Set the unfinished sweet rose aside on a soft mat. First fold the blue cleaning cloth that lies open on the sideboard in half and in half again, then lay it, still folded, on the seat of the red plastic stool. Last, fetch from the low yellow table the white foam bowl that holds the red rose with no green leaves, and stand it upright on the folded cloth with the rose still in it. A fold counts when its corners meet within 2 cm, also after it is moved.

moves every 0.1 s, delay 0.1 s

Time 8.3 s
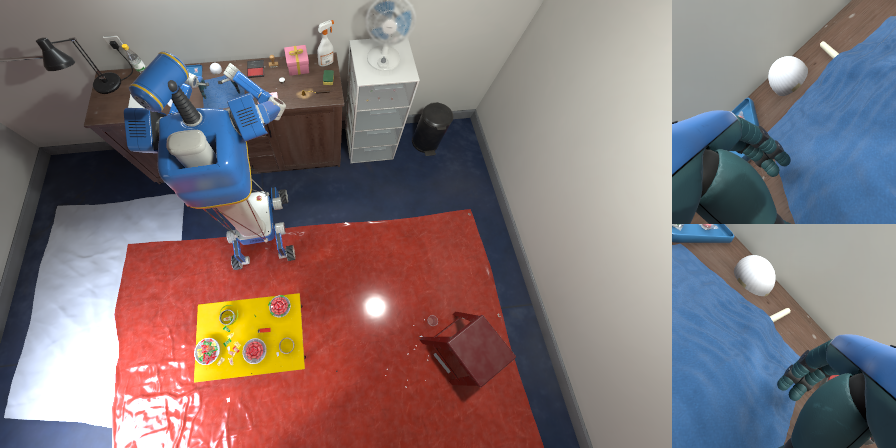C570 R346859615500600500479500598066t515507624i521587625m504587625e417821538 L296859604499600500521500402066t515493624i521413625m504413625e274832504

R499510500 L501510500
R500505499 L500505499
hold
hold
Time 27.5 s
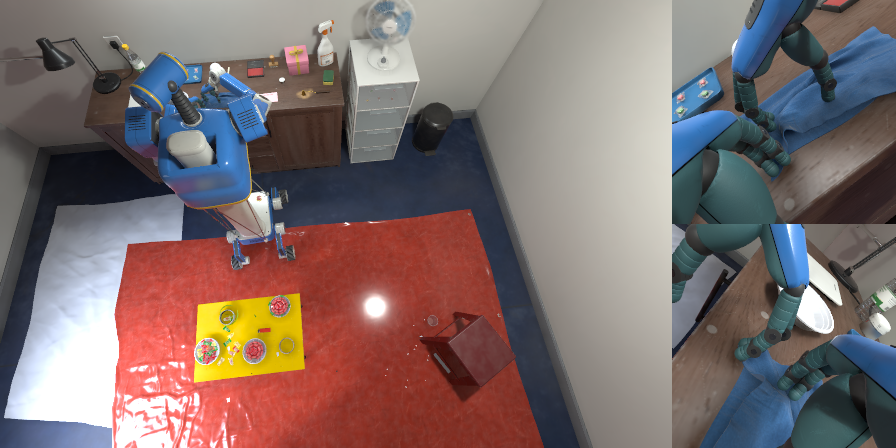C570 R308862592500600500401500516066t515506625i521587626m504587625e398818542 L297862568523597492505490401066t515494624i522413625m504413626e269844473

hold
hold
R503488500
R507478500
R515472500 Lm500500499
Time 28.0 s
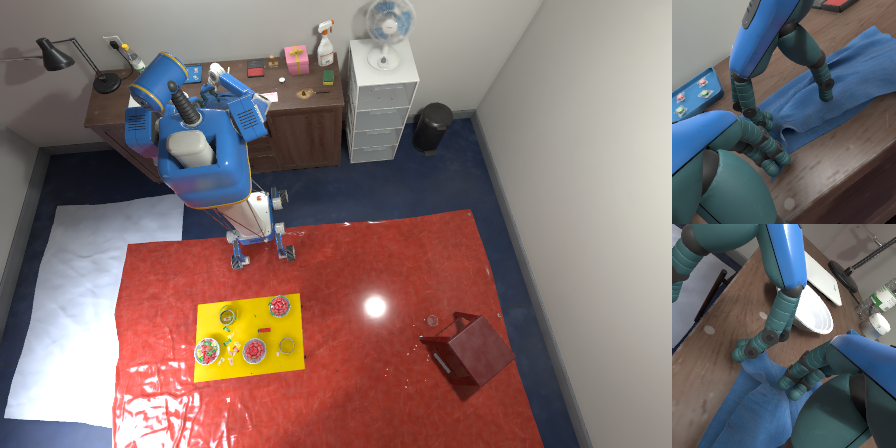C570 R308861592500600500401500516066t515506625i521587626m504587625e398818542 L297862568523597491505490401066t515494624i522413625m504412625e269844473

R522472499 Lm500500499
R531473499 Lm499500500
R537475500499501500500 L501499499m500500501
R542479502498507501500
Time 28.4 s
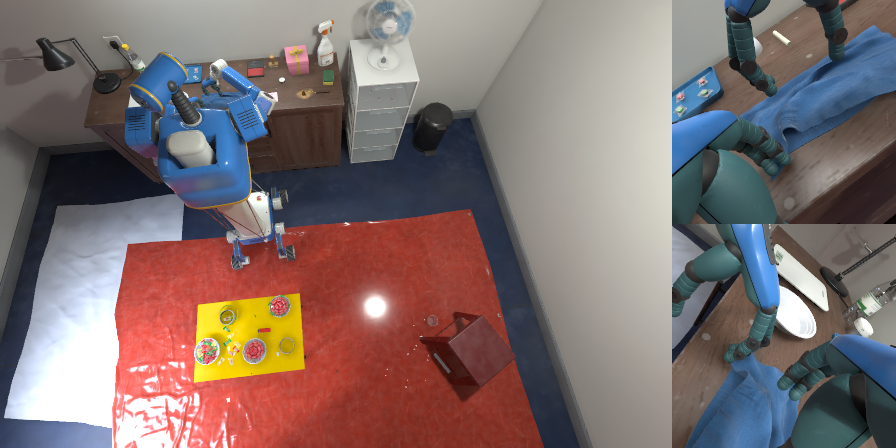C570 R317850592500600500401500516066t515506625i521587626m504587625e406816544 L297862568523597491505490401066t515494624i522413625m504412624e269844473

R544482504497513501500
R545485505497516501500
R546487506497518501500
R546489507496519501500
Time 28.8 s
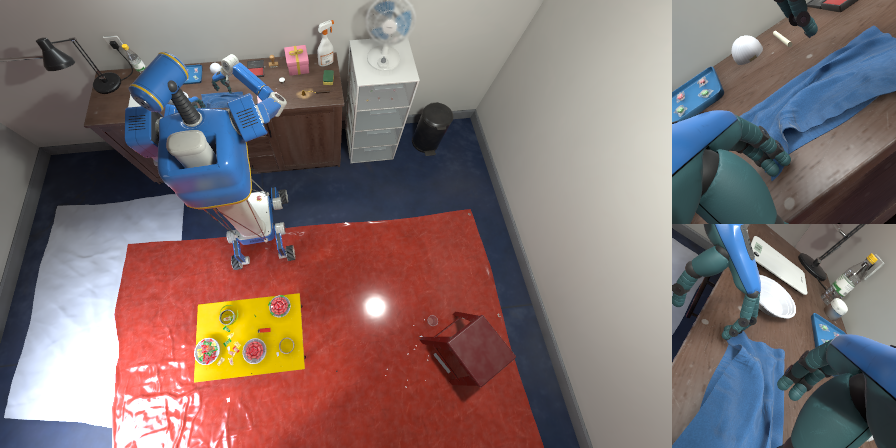C570 R337842594498600497406499534066t515506625i521587626m504587625e424817540 L297862568523597491505490401066t515494624i522413625m504412625e269844473

R546489507496519501500
R546488507496518501500
R543489506497517501500
R527493504498511501500
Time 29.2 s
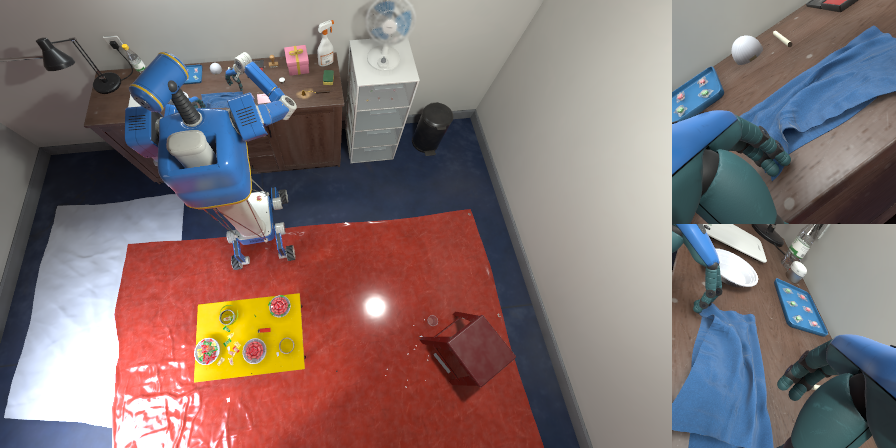C570 R353838597495600493417500555066t515506625i521587626m504587625e434817536 L297862568523597491505490401066t515494624i522413625m504412625e269844473

hold
hold
Lm500501501
hold
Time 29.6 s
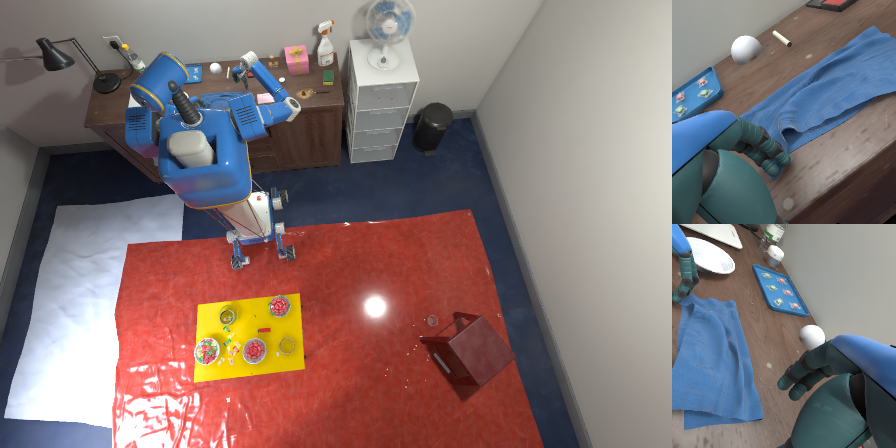C570 R360836598493599492423500563066t515506625i521587626m504587625e438817534 L297862568522597491505490401066t515494624i522413625m504413625e269844473

hold
R496503496502507499500
R492508493503514499500
R490510491504518499500 Lm499500500
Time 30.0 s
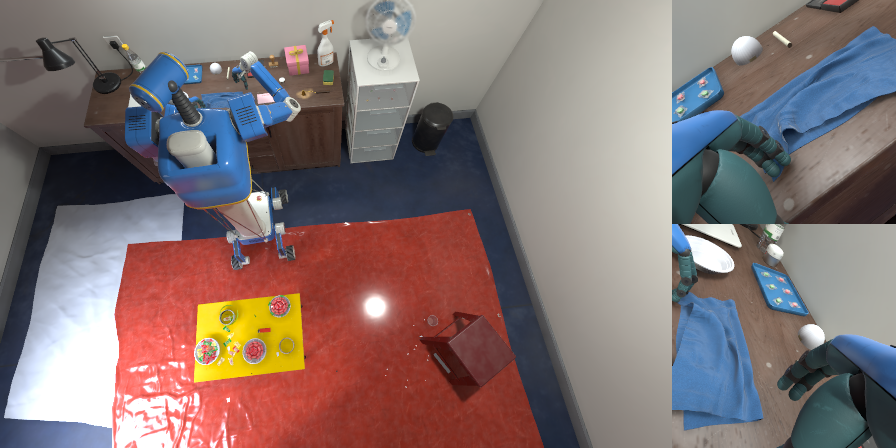C570 R360837598494600493425500566066t515506625i521587626m504587625e438817533 L297862568522597491505490401066t515494624i522413625m504413626e269844473

R490509492504518500500 Lm499499500
R490509492504518500500
R490510492504518499500
R489510492503518499500 Lm500500499
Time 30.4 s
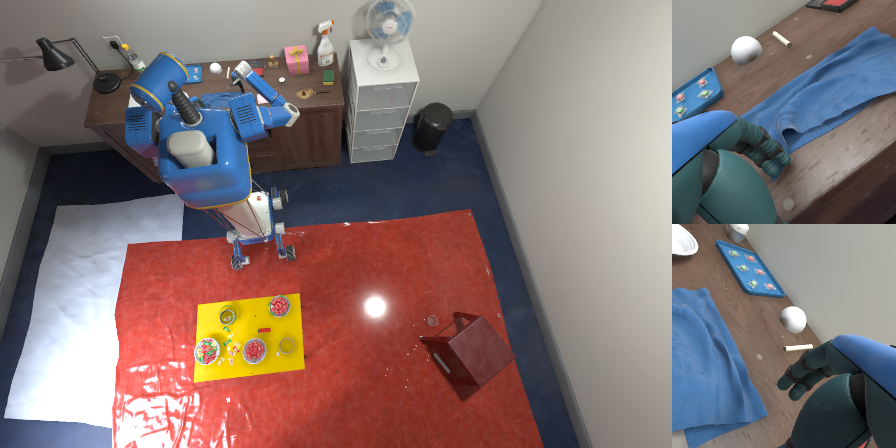C570 R356841595493600500444496583066t515506625i521587626m504587625e436823529 L297862568523597491505490401066t515494624i522413625m504413626e269844473

R489509492503518499500
R489510492504518499500
R490510492504518499500
R490509492504518499500 Lm500499501
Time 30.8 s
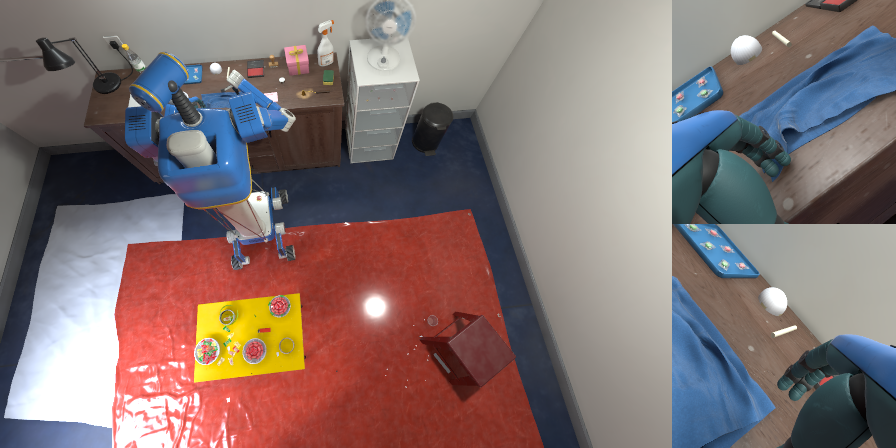C570 R352846592495600506468492594066t515506625i521587626m504587625e429829525 L297862568523597491505490401066t515494624i522413625m504413625e269844473

R490510492504518499500
R490512493504516499500
R491515494503512499500
R493519496501507499500
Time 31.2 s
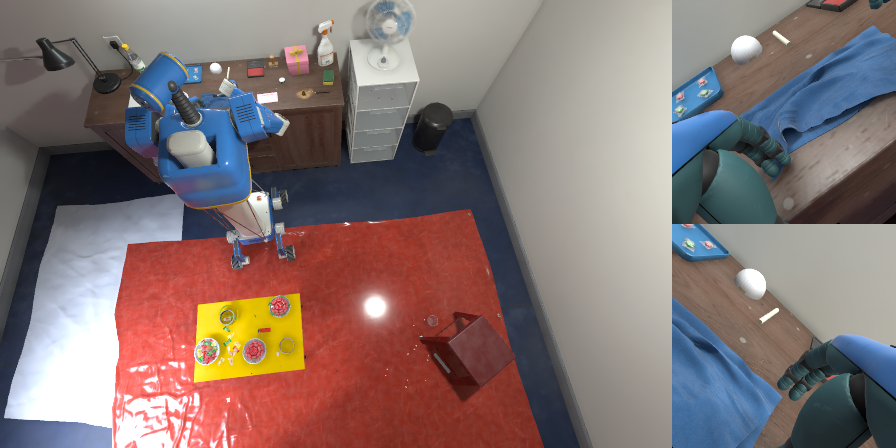C570 R347852589499599513494487599066t515506625i521587626m504587625e419835521 L297862568523597491505490401066t515494624i522413625m504413625e269844473

R495521498
R498518499
R499514499
R499510499
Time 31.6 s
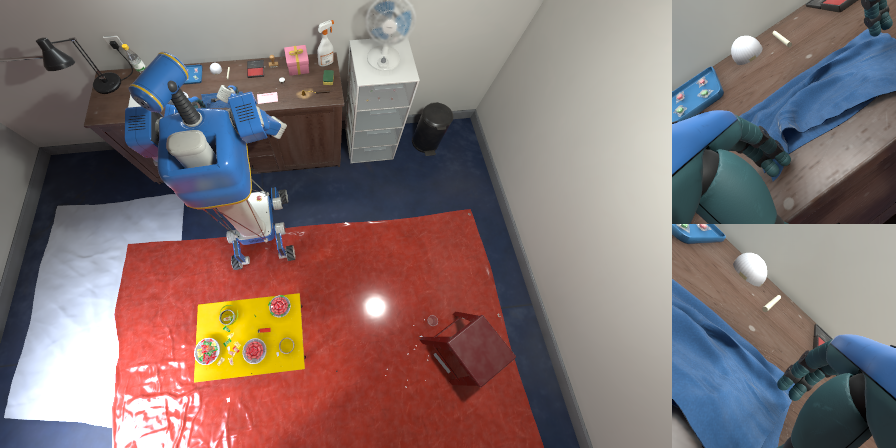C570 R345859589500599514498486599066t515506625i521587626m504587625e417837519 L297862568523597491505490401066t515494624i522413625m504413625e269844473

R500506499
R502503500
R504502501500499500500
R507502502500497500500
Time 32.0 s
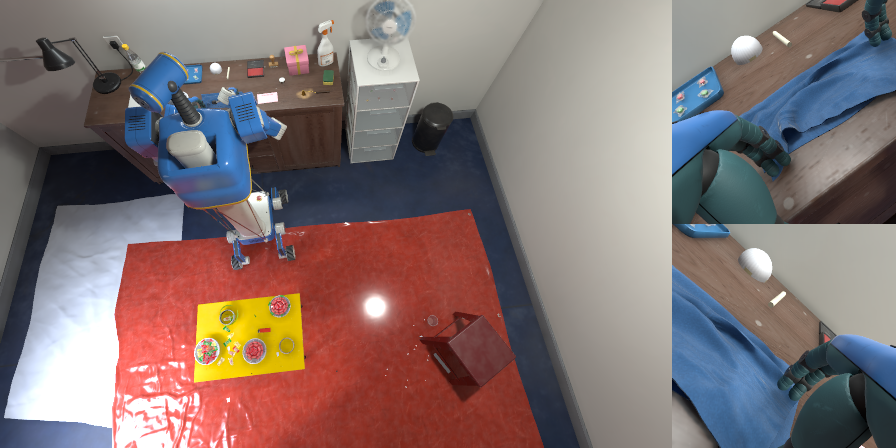C570 R345862589500599514498486599066t515506624i521587626m504587625e417838518 L297862568523597491505490401066t515494624i522413625m504412625e269844473

R510502502501496500500
R512502503501495500500t498501500
R512502503500495500500
R511502504500495500500
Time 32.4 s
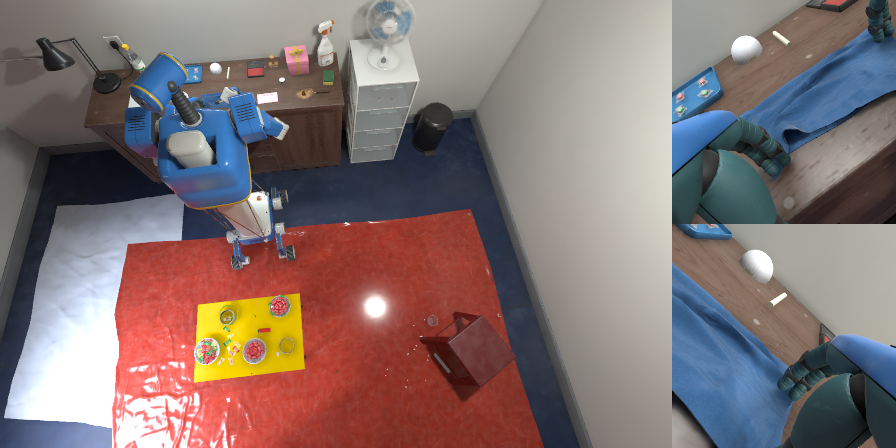C570 R348862590499599514493486599067t517506624i521587626m504587625e421837518 L297862568523597491505490401066t515494624i522413625m504412625e269844473

R509502506501496499500t497501500
R507502507501496499500
R507502506500496500500t497501500
R505502504500497500500
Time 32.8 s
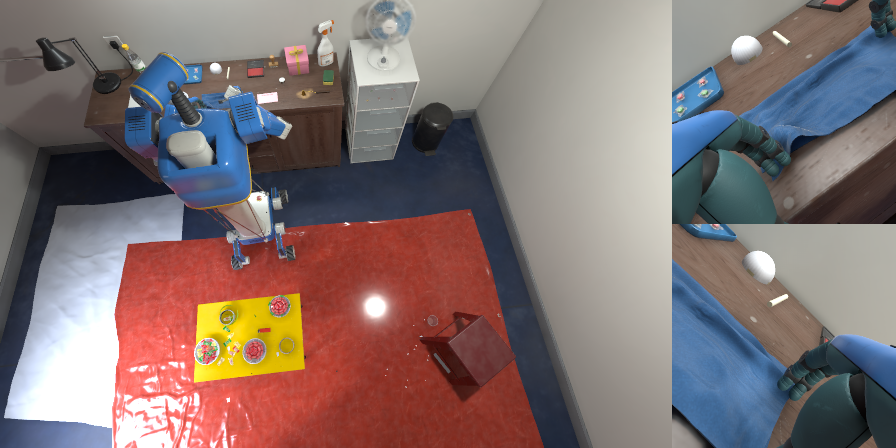C570 R351862592498599514487486598066t516506624i521587626m504587625e425836518 L297862568523597491505490401067t515494624i522413625m504412625e269844473

hold
hold
hold
R502495501 L501493501
R502489501 L501487502
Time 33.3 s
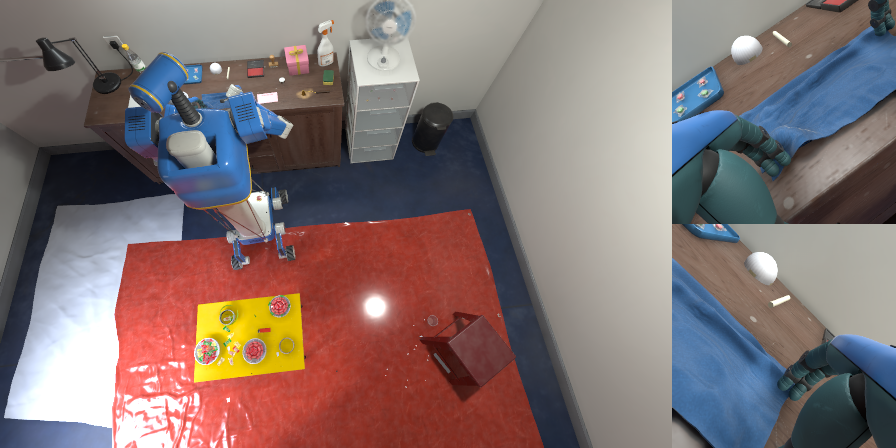C570 R351862593498599513485487598066t515506624i521587626m504587625e426835519 L297862568523597491505490401066t515494624i522413625m504412625e269844473

R501489501 L501488502
Rt501500500 Lm500501500
hold
hold
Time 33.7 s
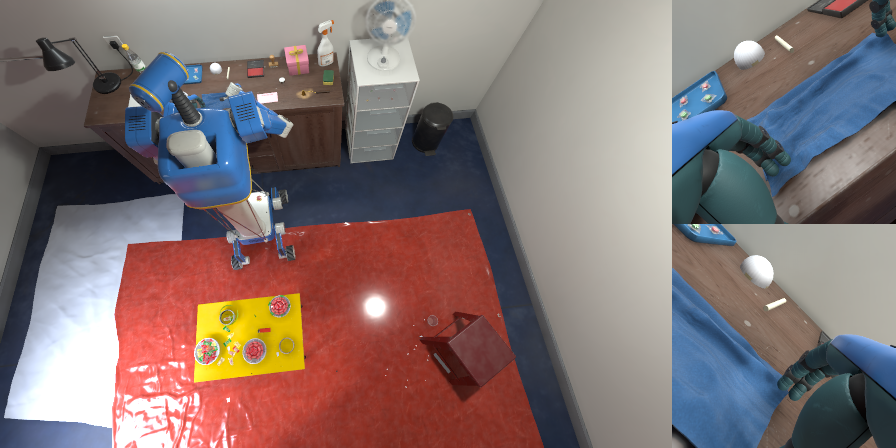C570 R352859593498599513485487598065t514507624i521587626m504587625e426834520 L297859569523597491505489401067t515494624i522413625m504412625e268844475

R500499499 L500499499
hold
hold
L500499499
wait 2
R498492503t501511500i500489500m500488500 L500493510t500487500i500512500m500512500
R497486507t501512500 L501487521
